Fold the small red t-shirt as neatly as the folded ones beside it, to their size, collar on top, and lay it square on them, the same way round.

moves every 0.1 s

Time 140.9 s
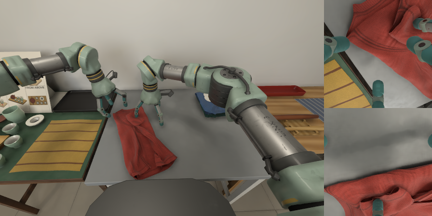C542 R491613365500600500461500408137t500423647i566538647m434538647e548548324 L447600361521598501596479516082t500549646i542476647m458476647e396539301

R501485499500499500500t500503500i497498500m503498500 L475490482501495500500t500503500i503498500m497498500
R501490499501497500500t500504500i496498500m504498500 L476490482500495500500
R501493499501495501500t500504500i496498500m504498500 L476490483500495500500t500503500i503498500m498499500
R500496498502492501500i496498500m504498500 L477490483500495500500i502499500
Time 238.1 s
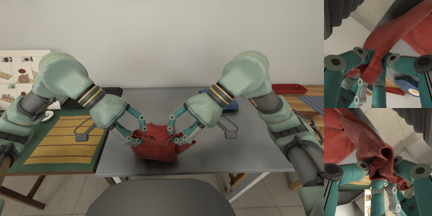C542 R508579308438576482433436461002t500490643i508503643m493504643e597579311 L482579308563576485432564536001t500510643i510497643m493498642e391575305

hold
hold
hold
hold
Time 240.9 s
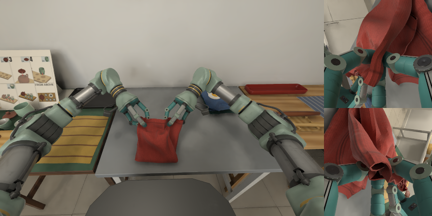C542 R506599339438552441432427506002t500490643i508503643m493503643e583581317 L481600338564552444433573491001t500510643i510497643m493498642e406579312

R500515507493500500500 L500515507493500500500
R500515506493500500500 L500514506493500500500
R500514505493500500500 L500514505493500500500
R500513504493500500500 L500513504493500500500
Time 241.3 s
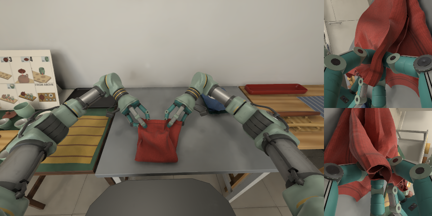C542 R506604341438547437432427512002t500490643i508503643m493503643e580581318 L481604340564547440433573485001t500510643i510497643m493498642e409580313

R500509502 L500510502
L500505501497500500500
hold
hold
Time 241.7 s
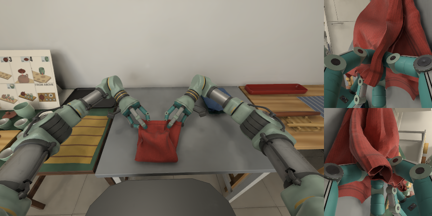C542 R506606341438545435433428514002t500490643i508503643m493503643e578582318 L481606341564545438433572483001t500510643i510497643m493498642e412581314

hold
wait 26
R499500500498500500500 L500500499499500500500
R497501502497500500500 L500501501498500499500
R496502504496500500500 L500502503497500499500
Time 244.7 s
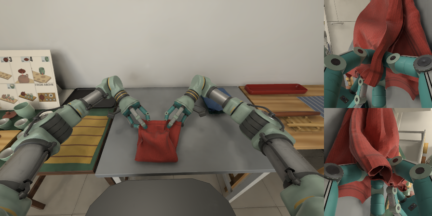C542 R506606342438544435432428515002t500490643i508503643m493503643e577582319 L481606341564544438433572482001t500510643i510497643m493498642e412580315

R496503505496500500500 L500503503496500500500
R497503504496500500500 L499503503496500500500
R497503504496500499500 L499503503496500500500
R496502504496500499500 L500502503496500500500
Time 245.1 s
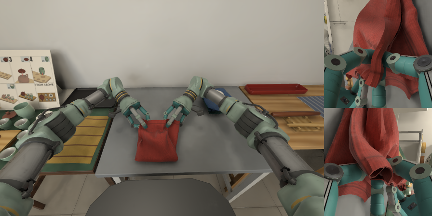C542 R504608344438541433433428518002t500490643i508503643m493503643e573581320 L481608343565541436433571479001t500510643i510498643m493498642e415580316

R496502504496500499500 L500502503496500500500
R496502504496500500500 L500502503496500500500
R496503504497500500500 L500503503497500500500
R497503504496500500500 L500503503497500500500
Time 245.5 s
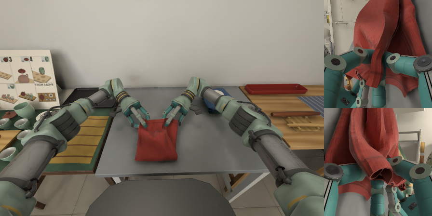C542 R503609346439538431432430521002t500490643i508503643m493503643e568579321 L481609344565539434433571476001t500510643i510498643m493498642e418579317

R497503503 L500502502497500500500
R498501501497500500500 L500501501497500500500
R498500499
hold
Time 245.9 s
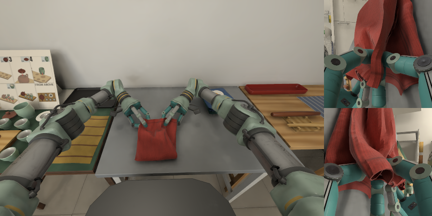C542 R502610347439536430432430523002t500490643i508503643m493503643e563578322 L481610346565536433433570474001t500510643i510498643m493498642e422578318

hold
hold
L500499497
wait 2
R500498496
R500498495 L500499496
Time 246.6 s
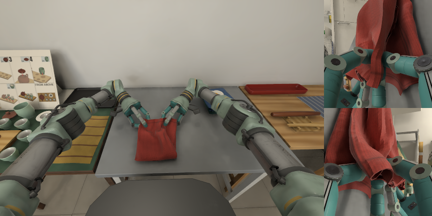C542 R502610347439536430432431524002t500490643i508503643m493503643e563578323 L481610346564536433433570474001t500510643i510498643m493498642e422578318

hold
hold
L501498496
hold
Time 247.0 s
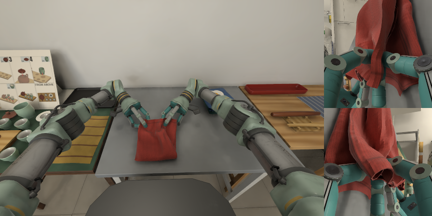C542 R502610347439536430432431524002t500490643i508503643m493503643e564579322 L481610346564536433433570474001t500510643i510498643m493498642e422578318

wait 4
Rt500520487i474486479 Li472513478
Rt500516491i479489485m520489485 L500498497t500485491i475511482m521510485
R500498496t500513493i482491488m517491488 Lt500487493i478510485m519509487
Rt500510494i485493491m514493491 L500497497t500490494i481508488m515507490
R500497496t500501499i496499498m503499498 Lt500499499i493501496m504500498
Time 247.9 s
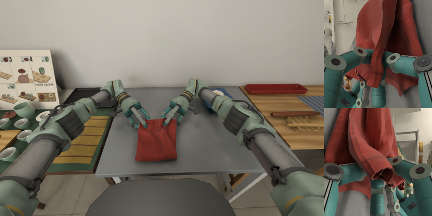C542 R502610347439536430432430523002t500490644i508503643m492503643e564579322 L481610345564536433433570474002t500510643i510497644m493498642e421579318

Rt500492502i507505503m493505503 Lt500508503i505494502m492493504
Rt500490503i509507504m490507504 Lt500510504i508492503m489492505
Rt500489503i510508504m489508504 Lt500511504i509492503m488491505
Rt500495502i506504502m494505502 Lt500505502i506496502m493495502
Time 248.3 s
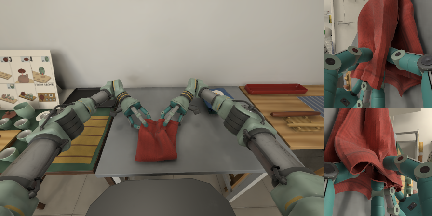C542 R502610347439536430432431524021t500481646i516509646m484509646e564579322 L481610345564536433433570474021t500519647i516491646m484491646e421578318

Rt500499500m498502500 Li502499500m498498500
Rt500499500m499501500 Lt500501500i501500500m499500500
R501498497t500498500i502501500m498501500 Lt500502500i502499500m498499500
R501497497t500499500i501501500m499500500 L500497497t500501499i501499500m499500500
R501496498t500498500i502501500m498501500 L500496498t500502500i502499500m498499500
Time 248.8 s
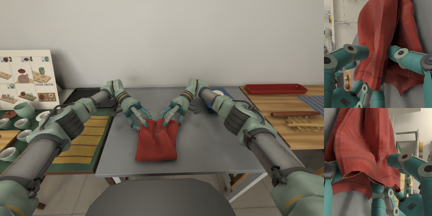C542 R502609347439536430432431524029t500478647i519511647m481511647e564579322 L481610345564536433433570474028t500522647i519489647m481489647e421578318

Rt500499500m499500500 Li501499500
R501496498t500498500m499501500 L500495498t500502500
R501496498 L500496498m499499500
R501496499501500500500 L499496499
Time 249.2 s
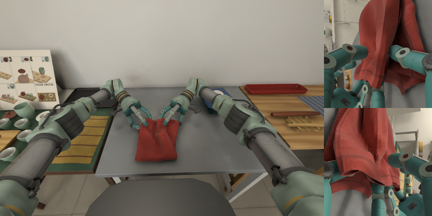C542 R503609347439536430432431524031t500476647i520512647m480512647e564578322 L481609346564536433433570474031t500524647i520488647m479488647e421578318

R502497499 L498497499501500500500
R502497500503500500500 L498498500503500500500
R503498500504500500500 L498498501505500500500
R503498501506500500500 L497498502506500500500
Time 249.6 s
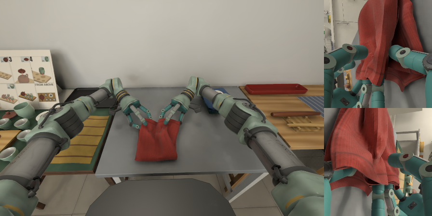C542 R503608348439538431432430522032t500476647i520512647m480512647e564577323 L480608347565538434433571476032t500524647i520488647m479488647e421577318

R504498502506500500500 L497498503506500500500
R504499504507500500500 L496498503506500500500
R505499505507500500500 L495499504506500500500
R505499506507500500500 L495499505506500501500
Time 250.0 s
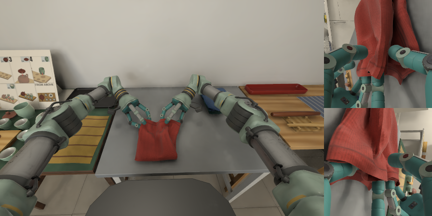C542 R505609350439543433432429517032t500476647i520512647m480512647e565576323 L478609349565542436433572480032t500524647i520488647m479488647e420576318

R505499506506501500500 L494499506507500501500
R505499506506501500500 L495499507507500501500
R506499506506500501500 L494499507507500500500
R506498507507500501500 L494499506506500500500
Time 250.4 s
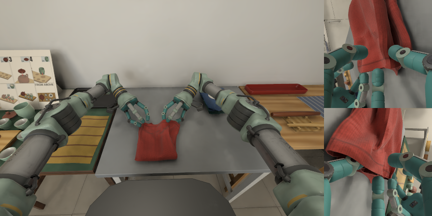C542 R506609353438547437432427512032t500476647i520512647m480512647e566574323 L477609352564547439433573485032t500524647i520488647m479488647e420574319

R506498506507500500500 L494498506506500500500
R506498506508500500500 L494497505507500500500
R507497505510500500500 L494496505510500501500
R507495505512500500500 L494495505512500501500
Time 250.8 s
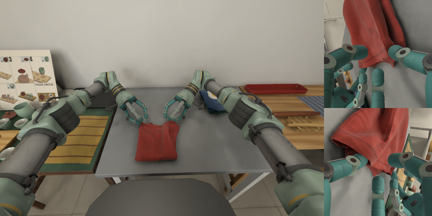C542 R508609356438552441433426506032t500476647i520512647m480512647e567572323 L475609354564552443433574491032t500524647i520488647m479488647e420572319

R507492505513500500500 L493493505513500501500
R508490506513500500500 L492490505513500500500
R508488506513500501500 L492488506513500500500
R509487506513500501500 L491487506513500500500
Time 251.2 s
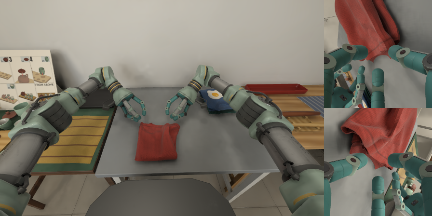C542 R510606358438559449433426496032t500476647i520512647m480512647e572571323 L472606357564559451433574502032t500524647i520488647m479488647e415570318

R508486506513500501500 L491486506513500500500
R507488504510500500500 L493488504511500500500
R504491502
R502495500503500500500
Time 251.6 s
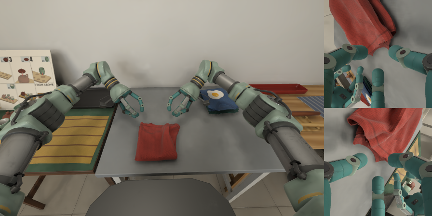C542 R512603360438564455433427488032t500476647i520512647m480512647e577569322 L470604359564564458433573510032t500524647i520488647m479488647e410568317

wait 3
L500498498
hold
R500499498
R500499499
hold
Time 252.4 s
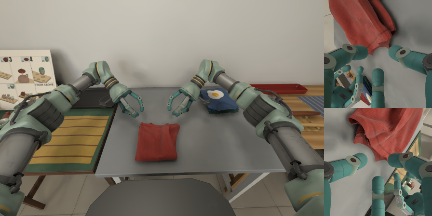C542 R513603361438564455433427488032t500476647i520512647m480512647e577569322 L470603359564564458433573510032t500524647i520488647m479488647e410568316

hold
hold
R496498488504500498500t500502500i499500500m501499500 L505498488504501502500t500498500i499501500m501501500
R492496477508499497500t500504500i498499500m502498500 L508497479507501504500t500496499i496503498m505503498
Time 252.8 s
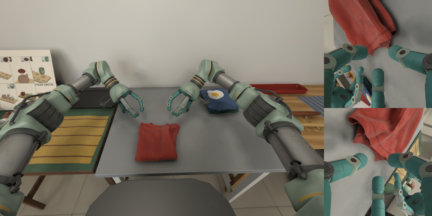C542 R512603360439565456432427487031t500477647i520512647m480512647e577569322 L471603358563565459432573511030t500523647i520488647m479488647e409568316

R489495468512498496500t500504499i494497498m505497498 L511495470511502505500t500497500i498501500m503502500
R488494464513498496500t500504500i497498500m503498500 L512494467513502506500t500495498i494504497m507504497
R488495465514498495500t500505498i493496497m506497497 L512495467513502506500t500498501i499500501m501501501e480511487
R489496466513498495500t500503500i498499500m502499500e515511492 L512496469513502506500t500495499i495503498m506503498e485510489
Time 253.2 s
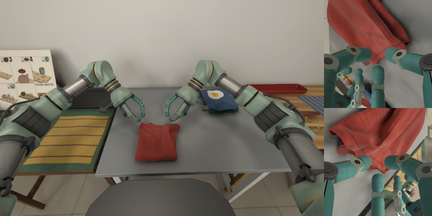C542 R508602350443574464429434475019t500482646i515509646m485509645e586573318 L474603349558574466428566522021t500519646i516491645m484491646e401571312

R489497468513498495500t500503498i495497498m504498498 L511497470513502505500t500489495i486508493m514508493
R490498469513498495500t500507497i491495496m509495496 L511497471513503505500t500497500i498501501m502501501
R490497469513497495500t500499500i501500500m499500500 L511497471513503505500t500499500i500500501m500500501
R491498470514497495500t500505498i494497497m506497497 L510498471513503506500t500496499i497502499m504502498
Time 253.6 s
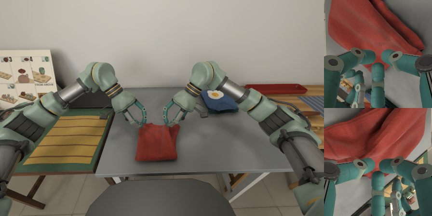C542 R505602341448581474426442465010t500485644i510506644m489506644e589575316 L477602340553581476425558532010t500514645i511494645m489494645e397574309

R492498470513498495500t500498502i503502503m497502503 L510499471513502506500t500502501i501499501m499499501
R492500470513499495500t500501500i498499500m501499500 L510500471512501506500t500497498i494503497m506503497
R492502470512499495500t500508497i489493494m511494495 L510502471512501505500t500502503i503498504m496498504
R492504471513499495500t500502502i501500502m500500502 L510504471512501505500t500499500i499501500m501501500
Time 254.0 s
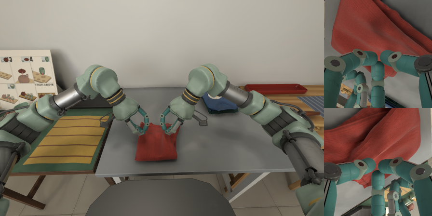C542 R503603333453587485424452457001t500490643i506503643m493504643e591575315 L480603332547587486422548541005t500512645i509495645m492495645e395574308

R492506473513499495500t500499502i504502503m497502503 L509506473512501505500t500492497i491505495m509505495
R493507476513499495500t500497502i501501502m498502502 L508507476512501506500t500501500i500500501m499500500
R495508480511499496500t500500501i501501502m499501502 L506508481511500505500t500498500i497502499m503502499
R497508485509499497500t500504498i495497497m505497497 L504508486509500504500t500502503i503498503m496497503
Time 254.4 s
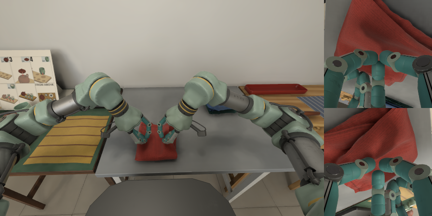C542 R501606326458591496422462450007t500488646i509505646m490506646e591575316 L482606326542591497420538547001t500510645i507496644m493496644e394575307

R499510490t500509496i490495494m510494494 L502509490506500502500t500499500i498501499m502501500
R500511493503500499500t500500501i501501501m499500501 L501511493t500501501i503498502m497498502
R500513496 L500512495t500501501
R500513497t500497502 L500513496
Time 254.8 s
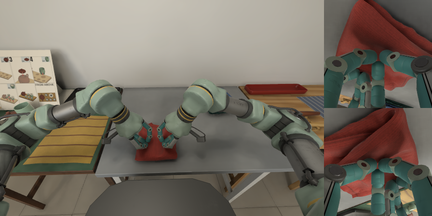C542 R501609325459591500422465449005t500489647i509505646m491505646e591577315 L482609324541591501420535548005t500511646i510495646m491495646e394576306

Ri502501501 L500509498i501499501
R501505498
hold
hold
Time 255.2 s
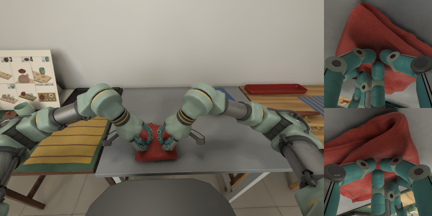C542 R501611324459591500422465449007t500488647i510506647m490506647e591578314 L482611324541591501420535548007t500512647i510494647m490494646e394578306

R500499499
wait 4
R500498500 L500498501
hold
hold
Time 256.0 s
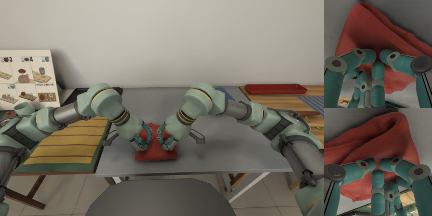C542 R501611324459591500422465449007t500488647i510506647m490506647e591578315 L482611324541591501420535548007t500512647i510494647m490494646e394578306

R500499500
L501499499
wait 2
R500500499 L500501499
R500503499 L500503499
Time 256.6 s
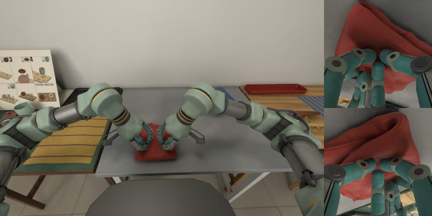C542 R501611325459591500422465449007t500488647i510506647m490506647e591578315 L482611324541591501420536548007t500512647i510494647m490494646e394578306

R500505499 L500505499
R500506499 L500505499
L500504499
R500503499 L500503499
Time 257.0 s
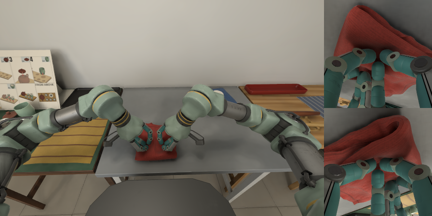C542 R501613325459591500422465449007t500489647i510506647m490506647e591580314 L482613324541591501420536548007t500512647i510494647m490494646e394579305

R500503499 L500503499
R500503499 L500503499
R500503499 L500503499500500501500
R501503499 L500503499
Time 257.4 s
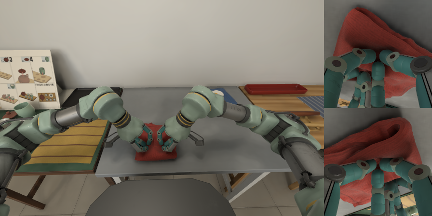C542 R501614325459591500422465449007t500489647i510506647m490506647e591580314 L482614324541591501420535548006t500511647i510494647m490494646e394580305

L500503499
R501502499 Lt500501500
Rt500499500
Lt500502501
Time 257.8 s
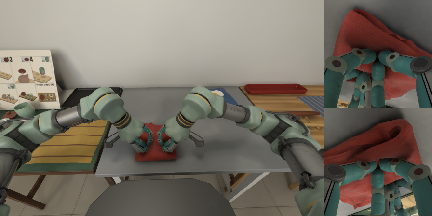C542 R501615325459591500422465449007t500489646i510506647m490506647e591581314 L482615324540592501419535548006t500510646i510494647m490494646e394580305

Lt500503501
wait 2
Rt500498501 Lt500503502
hold
Lt500504502
hold
Rt500498501
L500501499
R500500499 Lt500504502
R500501499
R500502499 L500501499t500505502i500501499
hold
Rt500497501
hold
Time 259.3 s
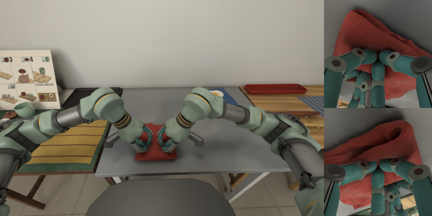C542 R501616325459591500422465449007t500489646i510506647m490506647e591581314 L482615325540592501419535548006t500511646i510495646m490494646e394580305

hold
L500502498i500499501
R500501498 L500501497t500506503
R500501496t500496502i501501500 L500501495
R500501494 L501501494
R500501492 L501501492i501500500
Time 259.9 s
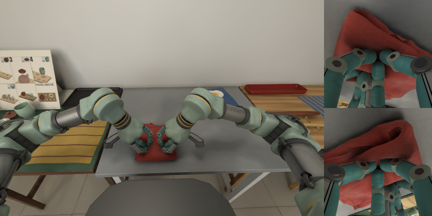C542 R501616324459591500422465448007t500489646i510506647m490506647e591581314 L482615324540592501419535548006t500511647i509494646m490494646e394580305

R500501490i501500500 L501502490t500506502
R500501489 L500501488
R500502488 L500502487
R500502487t500496503 L500501487
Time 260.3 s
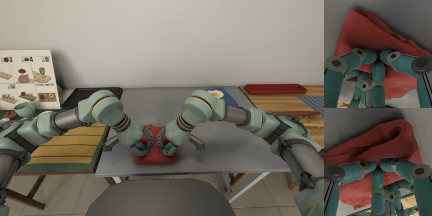C542 R501616321459591500422465448007t500489646i510506646m490506647e592582313 L482615321540592501419535548006t500512646i510495646m490494646e393580305

R501502486 L500502487i501499501
R501501486 L501501486
R501502485t500495502 L501501486
R500502485t500494502 L501501485
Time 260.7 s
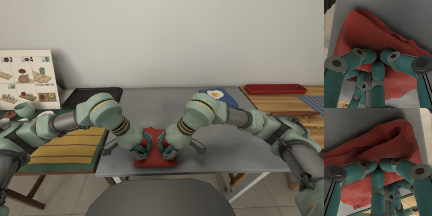C542 R501616318459591500422465448007t500489647i510506646m490506647e592582313 L482615317540592501419535548007t500512646i510494647m490494646e393581305

R500502485 L500501485
R500502485 L500501485t500505503
R500501485t500494502 L500501485
R501502485 L501501485
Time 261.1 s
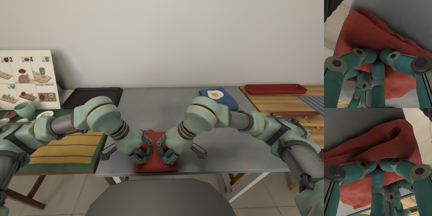C542 R501616314459591500422465448007t500489646i510506646m490506647e592583313 L482615314540592501419535548007t500512647i510494647m490494646e393581304

R501502485 L501502485
R501502486 L501502486
R500501486 L500501486t500505502
R500501487 L500501487
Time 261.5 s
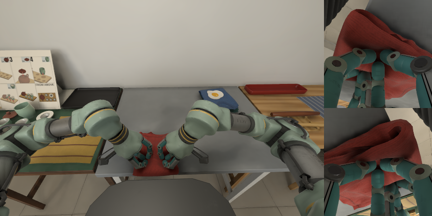C542 R501616310459591500422465448007t500488646i510506646m490506647e592583313 L482615310540592501419535548007t500512647i510494647m490494646e393582304

R500502488t500494503 L500501488
R500502489 L500502489
R500501490 L500502490
R500501491 L500501491
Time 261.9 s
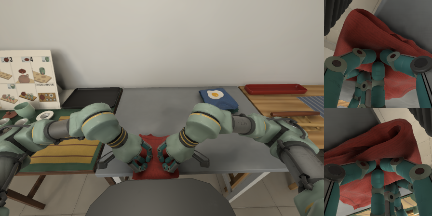C542 R501616308459591500422465448008t500488647i510506646m490506647e591584313 L482615307540592501419535548007t500512647i510494647m490494646e393583304

Li501499500
R500502495
Ri500501500
Ri499500500 Lt500505501
Ri500500501
Ri500500501
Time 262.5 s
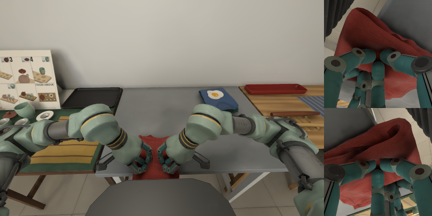C542 R501616307459591500422465448008t500488647i510506647m490506647e591584313 L482615306540592501419535548007t500512646i510494646m490494646e393583304

Ri501500500
R500501498 Lt500503501i499500500m501500500
R500497498 L500496498t500497499i495503498m505503498
R500492498 L500491498t500494497i491505495m509505495
R500487498t500495502 L501486498
R501483498 L501482499500500499500t500497499i495503497m505502497
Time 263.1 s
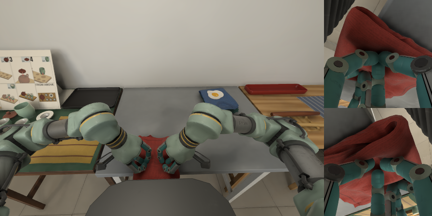C542 R501614306459591500422465449010t500485648i510506646m490506647e591583313 L482613306540592501419535548000t500509644i507497644m494497644e393582304

R502481499500500502500 L499480499500500497500i497502498m503501498
R503480499500500505500t500502499 L497479499501500495500t500503502i504498502m496497502
R506479499499500507500t500504498 L493479499501501493500
R509479499499499508500t500504498 L491479499501501491500i503498502
